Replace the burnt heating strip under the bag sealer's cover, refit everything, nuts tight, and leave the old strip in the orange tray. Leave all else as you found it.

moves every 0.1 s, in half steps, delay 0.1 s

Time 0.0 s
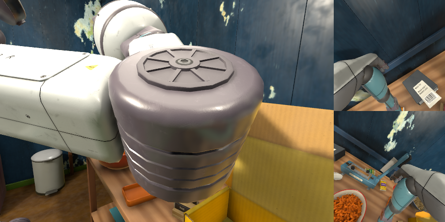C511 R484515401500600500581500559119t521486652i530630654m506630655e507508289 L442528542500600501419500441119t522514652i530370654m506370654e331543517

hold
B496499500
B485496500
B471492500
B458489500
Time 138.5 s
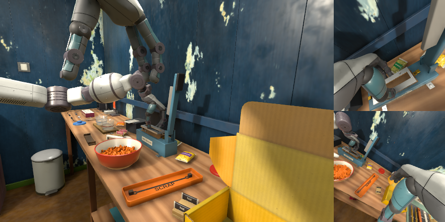C511 R480495327500600500581500559119t521486652i530630654m506630655e455494209 L488558464485598487422481441039t522472653i534413654m509413654e364526466

L500508500
L500510500
L500512500
L500512500
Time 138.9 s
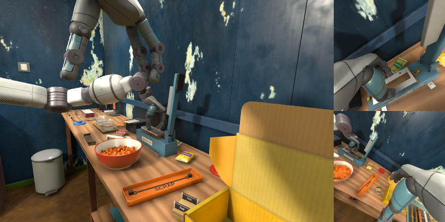C511 R480495327500600500581500559119t521486652i530630654m506630655e455494209 L488561465485598488422481441039t522472653i534413654m509413654e363527466

L500512500
L500508500
hold
hold
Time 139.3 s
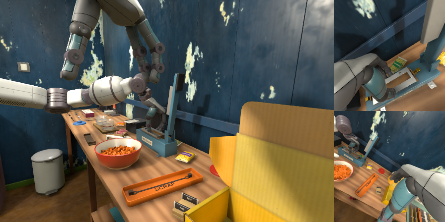C511 R480495327500600500581500559119t521486652i530630654m506630655e455494209 L488562465486598488422481441039t522472653i534413654m509413654e363528466

Lt502489498i499505499m500504499
Lt500501500i500501500m500501500
Li500499500m500499500
Lt500501500
Lt500501500i500498500m500499500
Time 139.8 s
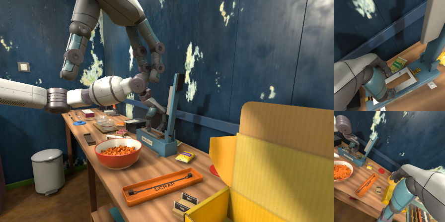C511 R480495327500600500581500559119t521486652i530630654m506630655e455494209 L488562465486598488422481441040t522473653i534413654m509412654e363528466

Lt500502500i500498500m500498500
Lt500505500i500494500m500494500
Lt500508500i500488500m500491500
Lt500509500i500484500m500489500
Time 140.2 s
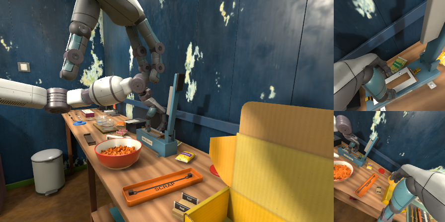C511 R480495327500600500581500559119t521486652i530630654m506630655e455494209 L488562464486598488422481441047t522476653i534410654m509408654e363528466

Li500485501m500490501
Li500497500m500491501
Li500504500m500499500
Li500505500m500502500
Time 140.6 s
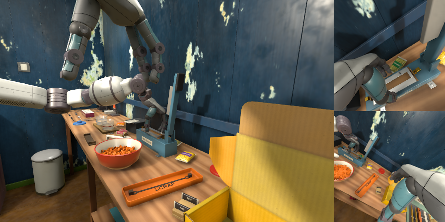C511 R480495327500600500581500559119t521486652i530630654m506630655e455494209 L488563465485598488422481441067t521484653i534396654m509396654e363528466

Lm500503500
L500494500
L500486500
L500474500
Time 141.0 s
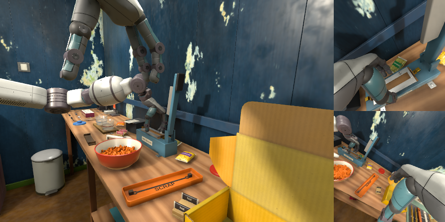C511 R480495327500600500581500559119t521486652i530630654m506630655e455494209 L488562465485598488422481441064t521484653i534400654m509399654e363528466

L500464500e505476507
L500462500
L500468500
L500482500
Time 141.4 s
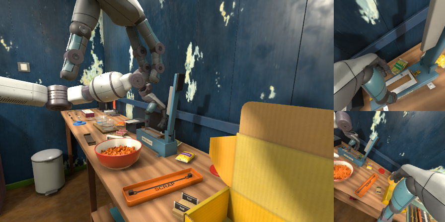C511 R480495327500600500581500559119t521486652i530630654m506630655e455494209 L488555465486598488422481441064t521484653i534400654m509399654e364524467

L500492500
L500498500
hold
hold
L485500496502500499500t500497500i500504500m500503500
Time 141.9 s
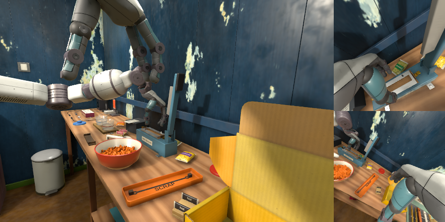C511 R480495327500600500581500559119t521486652i530630654m506630655e455494209 L488553465485598488422481441064t521484653i534400654m509399654e364523467

L466500490503500498500t500493500i500507500m500507500
L439500482504500495500t500490500i500510500m500509500
L417500475505500494500t500489500i500510500m500510500
L400500470507500493500t500501500i500499500m499500500e406522540
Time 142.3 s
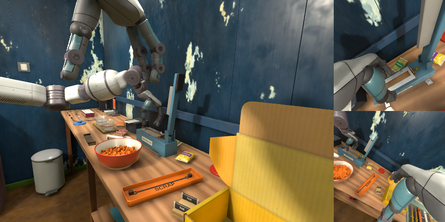C511 R480495327500600500581500559119t521486652i530630654m506630655e455494209 L479553462488599491421485440048t522476653i534408654m509407654e353528472

L393500465506502491500t500496500i500502500m500502500e400516539
L388500466506502491500t500501500
L388506466507502493500t500496500i500505500m500505500
L397520468505502494500t500496500i500504500m500505500
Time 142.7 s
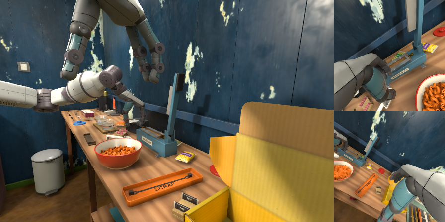C511 R480495327500600500581500559119t521486652i530630654m506630655e455494209 L456553455496600497420495440042t522474653i534412654m509411654e331532479

L409538471504500495500t500494499i500502499m500502499e412518513
L441564483503500498500t501486497i499506499m500505498e432526504
L475580493t500499500i500500501m500501500e461530496
L496572498t500499500i500501500m500501500e483526493
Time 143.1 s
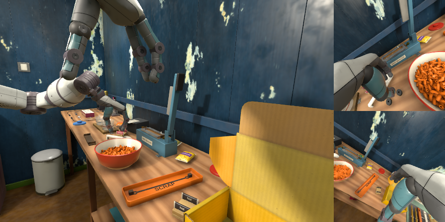C511 R480495327500600500581500559119t521486652i530630654m506630655e455494209 L440562450501600501419501441026t522463652i533417654m509416653e317537480

L503548500t499506502i500498501m500498502
L500522500i500499500m500499501
hold
hold
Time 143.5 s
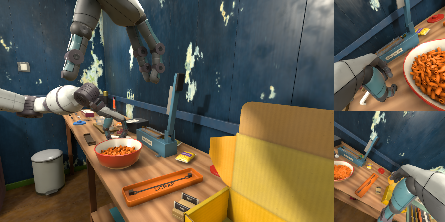C511 R480495327500600500581500559119t521486652i530630654m506630655e455494209 L440571450500600500419500441033t521469653i533415655m509415655e315540480

hold
L497512500
L492524499
L492530499
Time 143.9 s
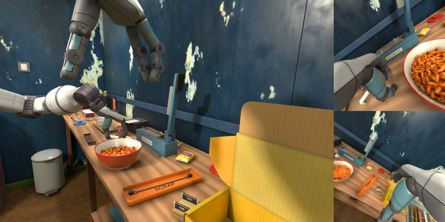C511 R480495327500600500581500559119t521486652i530630654m506630655e455494209 L440573450500600500419500441034t521469654i533415654m509415654e314541479

L493530500
L496528501
L500522500
L500512500
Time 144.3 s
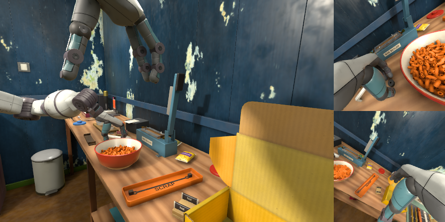C511 R480495327500600500581500559119t521486652i530630654m506630655e455494209 L439579450500600500419500441034t521469654i533415654m509415654e312543479

hold
hold
hold
Lt500495500i500503500m500504500
Lt500491500i500506500m500507500
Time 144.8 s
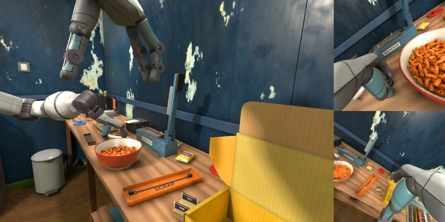C511 R480495327500600500581500559119t521486652i530630654m506630655e455494209 L439580450500600500419500441034t521469654i533415654m509415654e312543479

Lt500489500i500509500m500510500
Li500510500m500510500
Lt500498500i500502500m500505500
Lt501495498i500501499m500501499
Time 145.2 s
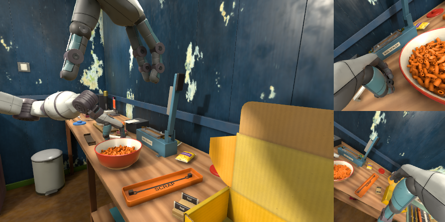C511 R480495327500600500581500559119t521486652i530630654m506630655e455494209 L439580450500600500419500441017t521461654i534424655m509425655e312543479

Lt502485495i499504498m500503497
Lt502479493i498509497m499507496
Lt502479493i498511497m499509496
hold
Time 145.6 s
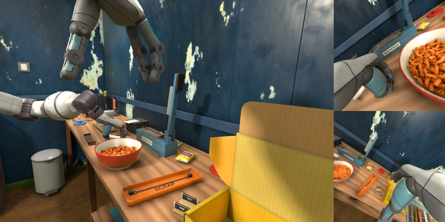C511 R480495327500600500581500559119t521486652i530630654m506630655e455494209 L439580450500600500419500441014t522458653i534422655m509425654e312543479

Lt501481494
Li498512496
L500492500
L500478500
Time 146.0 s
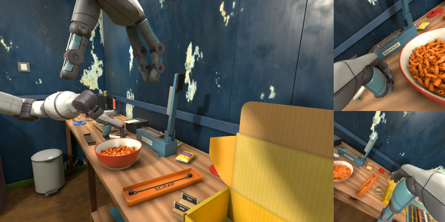C511 R480495327500600500581500559119t521486652i530630654m506630655e455494209 L439580450500600500419500441014t522458653i533422655m509425654e312543479

L500454500e509478509
L502430499e514466512
L506408501e522462514
L510398500500498500500e532460511
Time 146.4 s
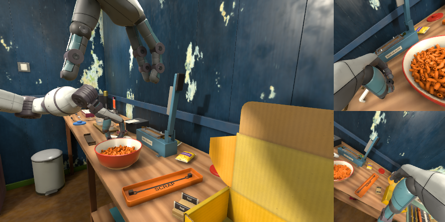C511 R480495327500600500581500559119t521486652i530630654m506630655e455494209 L439568450500600500419500441014t522458653i533422655m509425654e315537481

L534414503500494500500
L572446508500488500500
L601478512498484501500
L612494514501482502500e611492471
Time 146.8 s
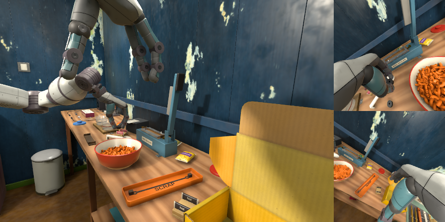C511 R480495327500600500581500559119t521486652i530630654m506630655e455494209 L449553451500600500423500436014t522458653i533422655m509425654e331533479

L612500514501480502500e608490466
L611500512502480499500e604490461
L611502512502480499500e601488456
L611502512503480498500e600484451
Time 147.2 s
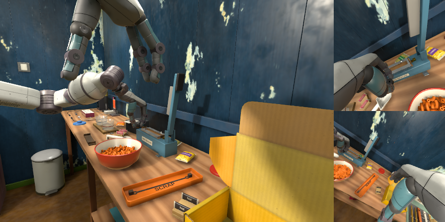C511 R480495327500600500581500559119t521486652i530630654m506630655e455494209 L473552454499600499433499426014t522458653i533422655m509425654e354530470

L606504511503482498500e592482450
L596508511503484498500e582484450
L572516508502488496500e558490461
L538526505e527504479
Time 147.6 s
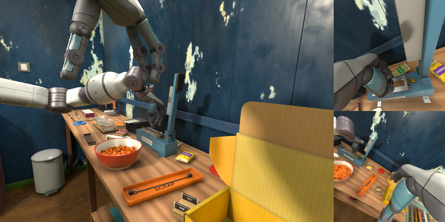C511 R480495327500600500581500559119t521486652i530630654m506630655e455494209 L494553456499600499443499418013t522458653i533422655m509425654e372526460

L512526504502498499500
L501516502
Lt500481494
hold
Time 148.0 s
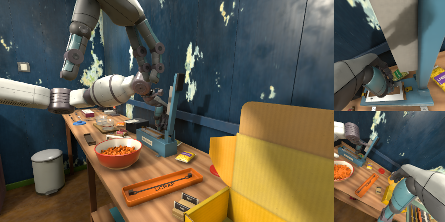C511 R480495327500600500581500559119t521486652i530630654m506630655e455494209 L497557457499600500444499417014t522458653i533422655m509425654e372528459

hold
L497504500
L495506496
L496510498
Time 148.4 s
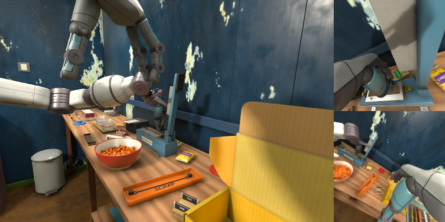C511 R480495327500600500581500559119t521486652i530630654m506630655e455494209 L497558456499600500444500417014t521458653i533423654m509425654e372528459

L499510498
L500512500
L500514500
L500514500500500500500
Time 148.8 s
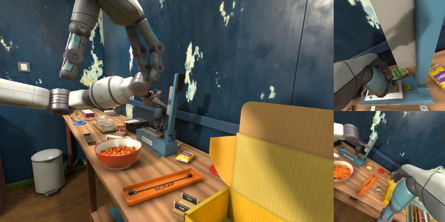C511 R480495327500600500581500559119t521486652i530630654m506630655e455494209 L496558456500600500444500417013t521458653i533423654m509425654e372529459

hold
hold
L501510502
L501506502
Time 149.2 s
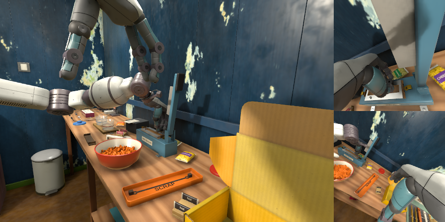C511 R480495327500600500581500559119t521486652i530630654m506630655e455494209 L496558456501600501444501417013t521458653i533423654m509425654e371529459

L501506502
hold
L500510503
L500514503
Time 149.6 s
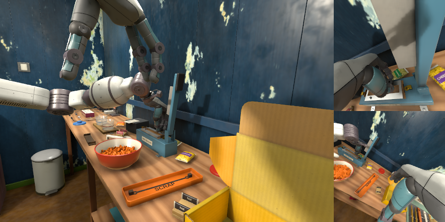C511 R480495327500600500581500559119t521486652i530630654m506630655e455494209 L496558456500600500444500417013t520458653i533423654m509425654e372529459

hold
L501514502
hold
hold
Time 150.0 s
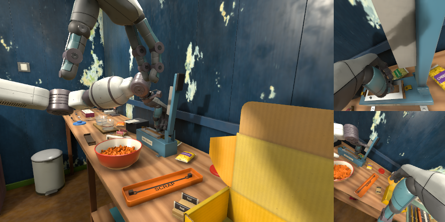C511 R480495327500600500581500559119t521486652i530630654m506630655e455494209 L496558456500600500444501417013t520458653i533423654m509425654e371529459

L500510500
L500506497
L500506497
L500506497
L500510497
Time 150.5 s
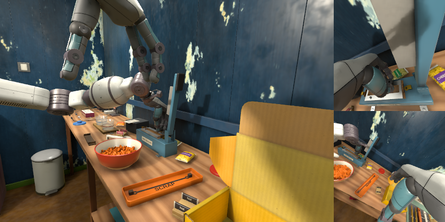C511 R480495327500600500581500559119t521486652i530630654m506630655e455494209 L496558456500600500444501417013t520458653i533423654m509425654e372529459

L500514497
hold
L500514497
hold
Lt502481494m500507498
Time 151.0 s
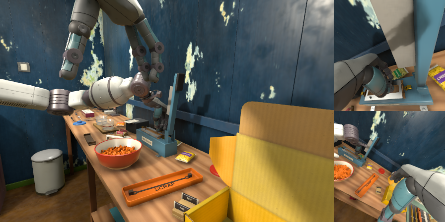C511 R480495327500600500581500559119t521486652i530630654m506630655e455494209 L496558456501600501444501417013t520458653i533423654m508425654e372530459

hold
L500510500
L500506503
L501506504
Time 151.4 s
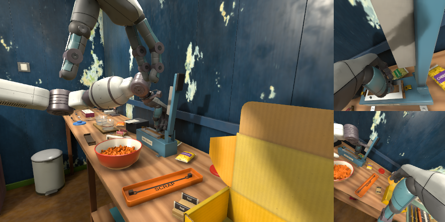C511 R480495327500600500581500559119t521486652i530630654m506630655e455494209 L496558456500600501444501417014t520458653i533423654m509425654e372529459

L501506504
L501510504
L500514503
L500514503
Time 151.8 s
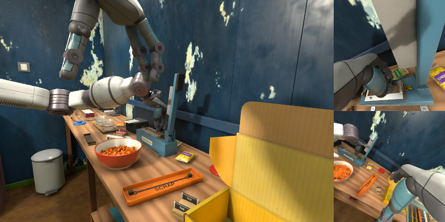C511 R480495327500600500581500559119t521486652i530630654m506630655e455494209 L496558456500600500444501417014t520458653i533423654m509425654e371530459

hold
hold
L500510500
L499506496
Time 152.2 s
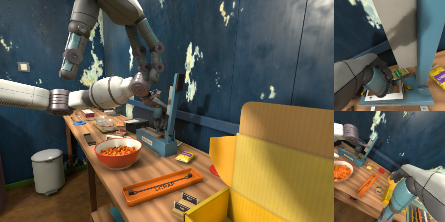C511 R480495327500600500581500559119t521486652i530630654m506630655e455494209 L496558456500600500444501417014t520458653i533423654m509425654e371530459

L501506494
L500506493
L501510494
L500514497
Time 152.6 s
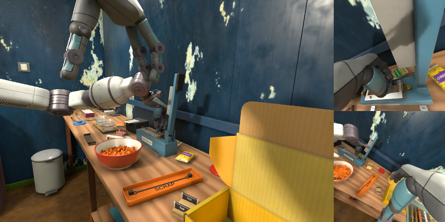C511 R480495327500600500581500559119t521486652i530630654m506630655e455494209 L496558456500600501444501417014t520458653i533423654m509425654e372530459

L500514497
hold
hold
L502504499
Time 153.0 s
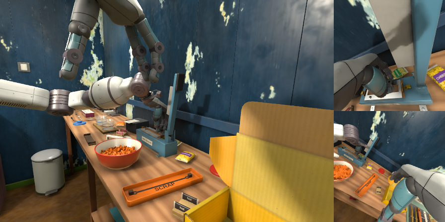C511 R480495327500600500581500559119t521486652i530630654m506630655e455494209 L496558455501600501444501417013t520458653i533423654m509425654e372530459

L502492499e502490503
L504484502e502486503
L503478505e506484501
L502484503
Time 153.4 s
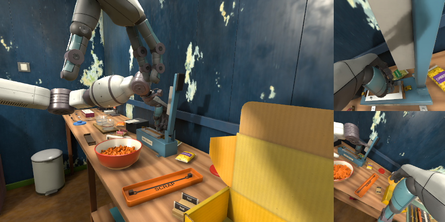C511 R480495327500600500581500559119t521486652i530630654m506630655e455494209 L497556456500600500444500417014t520458653i533423654m509425654e373527459

hold
Lt503481494
hold
hold
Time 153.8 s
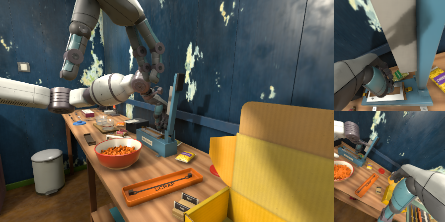C511 R480495327500600500581500559119t521486652i530630654m506630655e455494209 L497555456500600500444500417014t521458653i533423654m509425654e373527459

L498508501
L498518504
L500522503
L501516502
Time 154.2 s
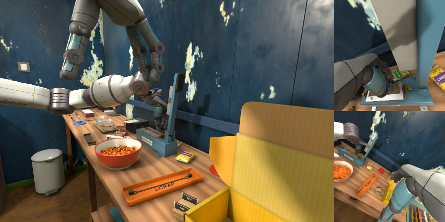C511 R480495327500600500581500559119t521486652i530630654m506630655e455494209 L497558456500600500444500417014t521458653i533423654m509425654e372529459

L500514500
L499512498
L500508500
hold
